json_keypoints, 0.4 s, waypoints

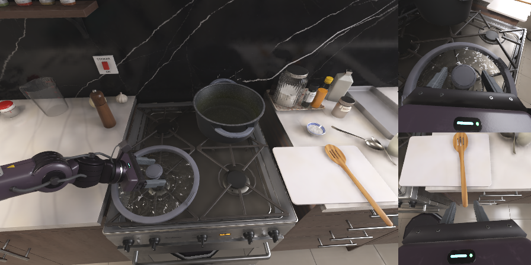R 310 -542 979, 56 7 -82, 13 -99 0, 42. L 474 142 950, 39 -66 -64, -86 -51 0, 82. Base. Head 0 46. Camera 134 -1 1487, 70 0 -72, 0 -100 0
{"right": {"points": [242.7, -550.4, 1077.7, 306.4, -510.7, 979.0, 314.5, -572.3, 979.0]}, "left": {"points": [427.5, 221.1, 1027.0, 430.3, 115.9, 950.0, 518.1, 167.6, 950.1]}, "base": [0.0, 0.0, 0.000], "head": [0.001, 0.798]}

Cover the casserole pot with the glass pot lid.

{"right": {"points": [242.8, -550.5, 1077.2, 306.4, -510.7, 978.5, 314.5, -572.2, 978.5]}, "left": {"points": [426.9, 221.2, 1027.3, 446.9, 126.1, 950.5, 500.3, 157.5, 950.5]}}
